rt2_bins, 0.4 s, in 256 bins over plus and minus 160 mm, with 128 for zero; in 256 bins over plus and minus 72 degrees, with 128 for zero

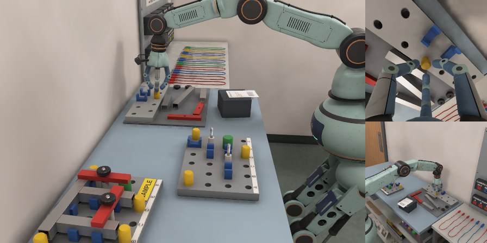R 686 -90 927, 8 1 -100, 18 -98 1, 32, tips 0 -24 147, 21 12 146, -21 12 147. Base. Camera 425 1221 1370, 11 -91 -41, -99 -12 0

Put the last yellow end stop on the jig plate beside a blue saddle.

0 128 128 113 128 128 128 191 128 128 128 128 128 128 128 128 128 128 128 128
